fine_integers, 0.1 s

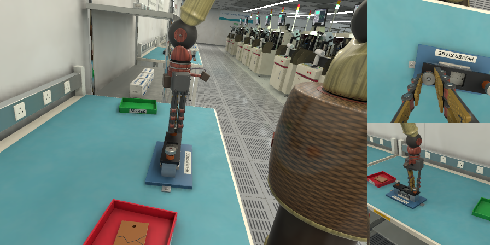R 507 111 950, -1 -1 -100, -57 82 0, 26. Camera 228 767 1257, 33 -86 -38, -91 -39 11
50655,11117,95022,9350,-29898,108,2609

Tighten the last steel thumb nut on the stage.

50579,10989,95055,2122,-31280,193,1412
